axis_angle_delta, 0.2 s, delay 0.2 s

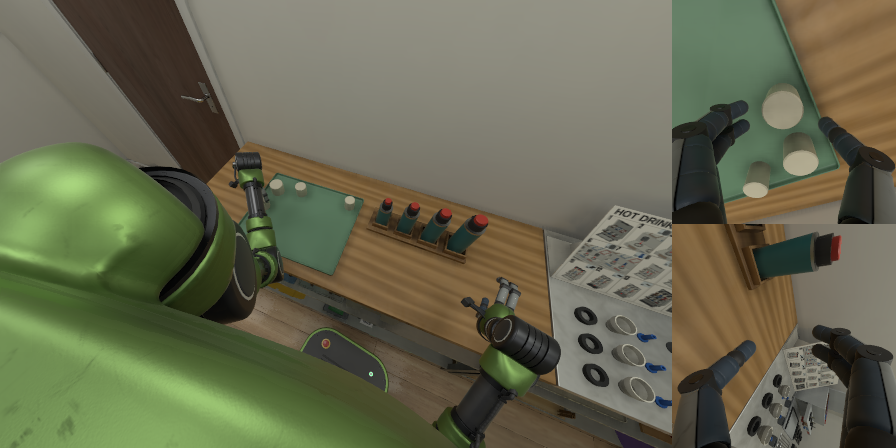R 462 -256 192, 89 -8 -46, 46 -4 89, 62, tips 0 -40 146, 12 39 147, -12 39 147. L 456 631 83, 0 0 -100, 39 92 0, 77, tips 0 47 146, 12 -47 147, -12 -46 147. Base. Head 31 58. Camera 92 37 820, 46 27 -85, 51 -86 0

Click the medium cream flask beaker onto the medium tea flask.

right position: 0.0 0.0 0.0; gripper: 6.3; thumb: 0.0 0.0 0.0; index: 0.0 0.1 0.0; middle: 0.0 0.0 0.0
left position: 0.0 0.0 -0.3; rotation: 0.99 -0.09 0.11 0.2; thumb: 0.0 0.0 0.0; index: 0.0 0.0 0.0; middle: 0.0 0.0 0.0
base: 0.0 0.0 0.0
head: -0.1 0.0
